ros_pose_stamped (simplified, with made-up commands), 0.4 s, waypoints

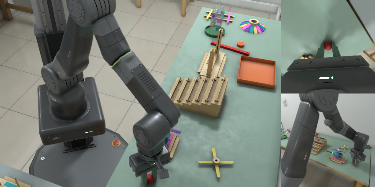R 520 212 815, 0 0 -100, 22 -98 0, 25. Camera 1051 50 1685, -71 18 -68, 25 97 0
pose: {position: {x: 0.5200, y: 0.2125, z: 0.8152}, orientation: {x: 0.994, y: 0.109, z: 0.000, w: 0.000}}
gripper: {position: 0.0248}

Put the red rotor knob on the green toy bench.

pose: {position: {x: 0.5196, y: 0.2123, z: 0.8146}, orientation: {x: 0.994, y: 0.105, z: -0.001, w: 0.001}}
gripper: {position: 0.0408}
